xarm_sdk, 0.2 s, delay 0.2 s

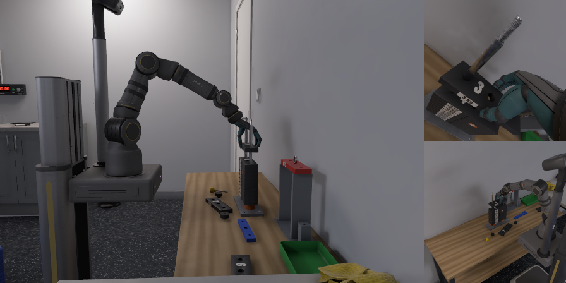R 535 111 255, 0 3 -100, 100 -9 0, 43, tips 14 13 105, 21 67 105, 6 71 105. Base. Camera 346 -1184 438, 3 99 -13, 100 -3 0
arm.set_servo_cartesian([534.6, 110.6, 255.0, -179.9, -1.7, 84.7])
arm.set_gripper_position(458)
arm.move_thumb(13.5, 12.9, 104.5)
arm.move_index(20.7, 67.2, 105.5)
arm.move_middle(5.8, 70.6, 105.1)
base.move(0.0, 0.0, 0.0)

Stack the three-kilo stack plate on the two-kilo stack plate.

arm.set_servo_cartesian([534.8, 110.7, 335.8, -179.8, -2.1, 84.6])
arm.set_gripper_position(298)
arm.move_thumb(17.0, 55.7, 87.3)
arm.move_index(18.3, 44.3, 100.3)
arm.move_middle(4.6, 44.0, 96.8)
base.move(-0.1, 0.0, 0.0)
